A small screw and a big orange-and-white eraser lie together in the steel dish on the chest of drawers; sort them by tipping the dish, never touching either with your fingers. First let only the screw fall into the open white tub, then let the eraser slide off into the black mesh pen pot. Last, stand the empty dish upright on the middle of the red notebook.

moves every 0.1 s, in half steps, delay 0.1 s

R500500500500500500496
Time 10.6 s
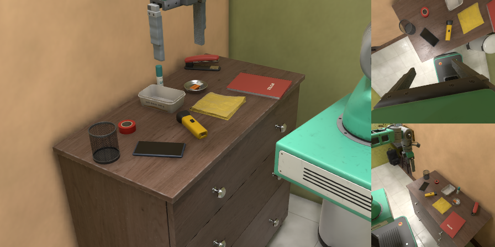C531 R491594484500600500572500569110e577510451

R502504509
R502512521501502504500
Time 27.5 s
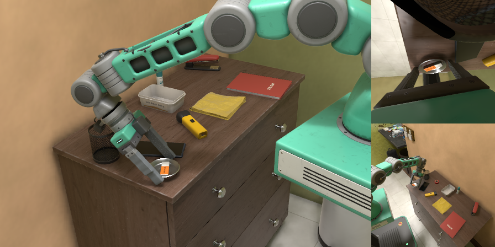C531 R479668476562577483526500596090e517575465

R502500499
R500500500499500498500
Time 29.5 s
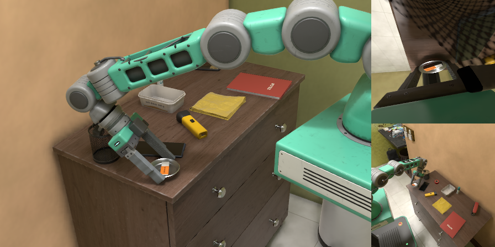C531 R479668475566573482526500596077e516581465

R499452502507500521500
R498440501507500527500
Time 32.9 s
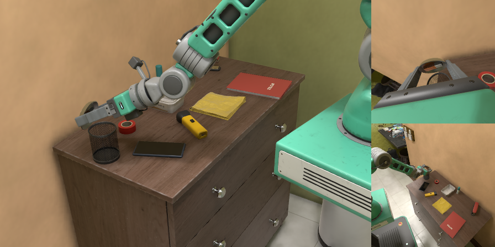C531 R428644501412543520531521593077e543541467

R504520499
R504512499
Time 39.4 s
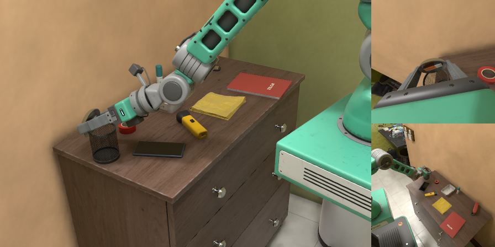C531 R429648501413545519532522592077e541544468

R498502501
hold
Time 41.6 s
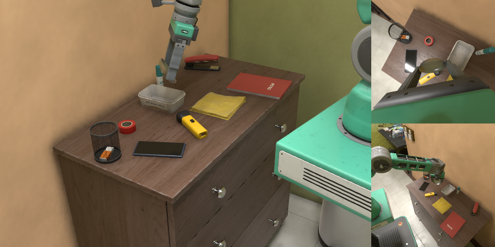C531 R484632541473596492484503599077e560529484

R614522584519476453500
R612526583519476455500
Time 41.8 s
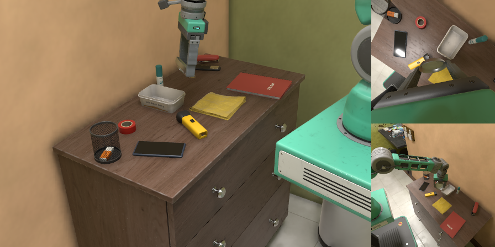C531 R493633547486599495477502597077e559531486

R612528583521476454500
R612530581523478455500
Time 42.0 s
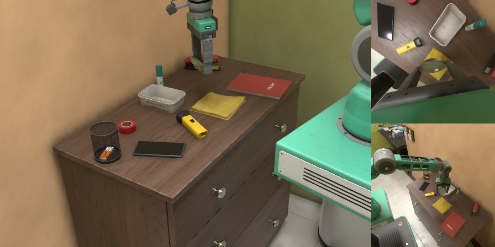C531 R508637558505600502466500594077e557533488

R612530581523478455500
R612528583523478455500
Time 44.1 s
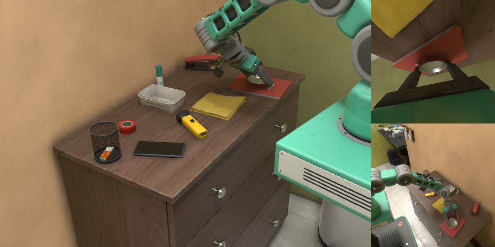C531 R555666593553573544437500577077e547562502

hold
R500498500
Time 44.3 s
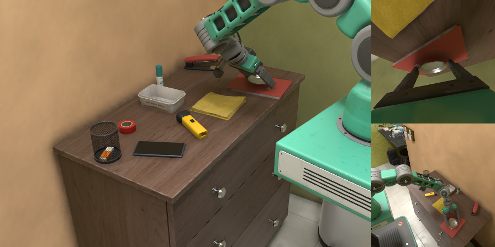C531 R555666593553573544437500577091e547562502

hold
hold
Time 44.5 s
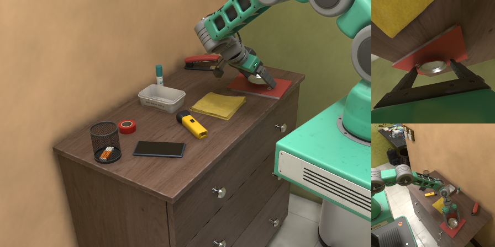C531 R555666593553573544437500577100e547562502

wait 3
R500498500
R500486500
R501470498
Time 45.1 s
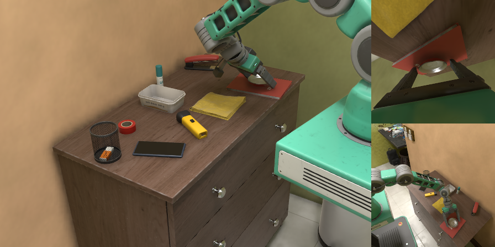C531 R555666593553573544437500577100e547561502

R497442489500498500500
R492422475
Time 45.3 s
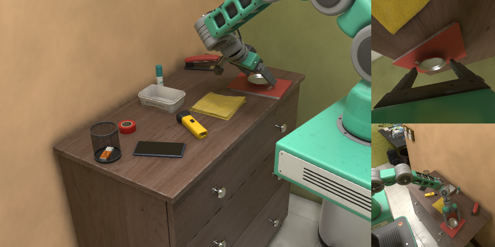C531 R555662593553573544436500577100e548559501

R487412459500496500500
R485416444498494499500
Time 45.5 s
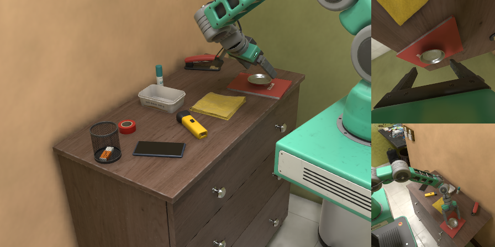C531 R554654591552573545436499577100e549552498

R485426442498494499500
R485436448499496498500
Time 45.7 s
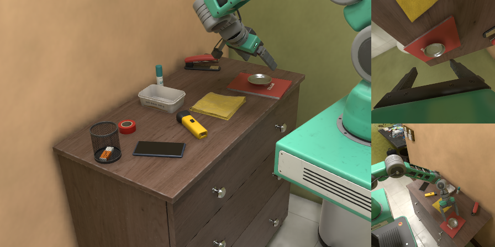C531 R552645585551573546434499575100e550543492

R490454462499498498500
R494472477500498500500
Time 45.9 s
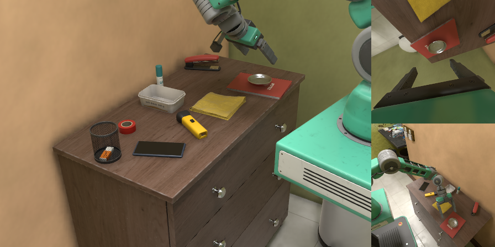C531 R551639580550573547432499574100e552536487

R497488489
hold
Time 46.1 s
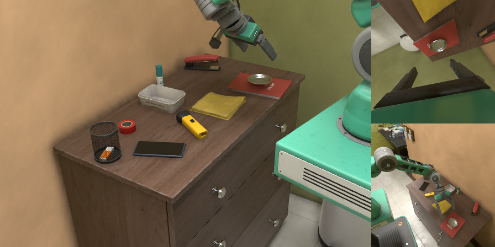C531 R550634576550573548431499573100e553533484

hold
hold
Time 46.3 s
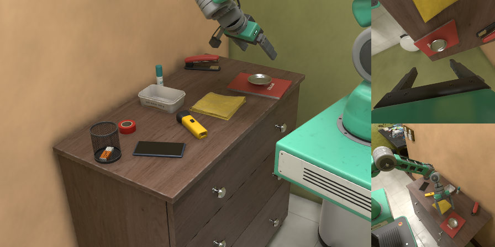C531 R550634576550573548431499573100e553533484

hold
hold
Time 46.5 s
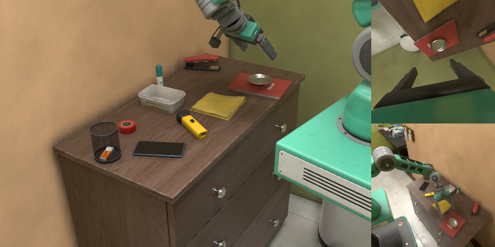C531 R550634576550573547431500573100e553533484

hold
hold
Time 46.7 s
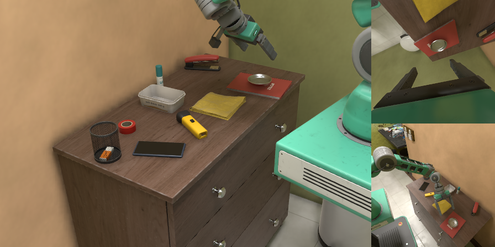C531 R550634576550573547431500573100e553533484

hold
hold
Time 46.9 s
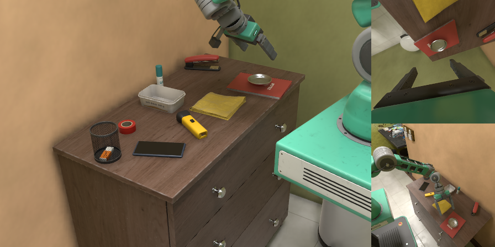C531 R550634576550573547431500573100e553533484

hold
hold
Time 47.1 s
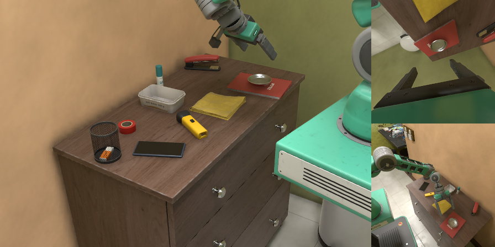C531 R550634576550573547431500573100e553533484

done
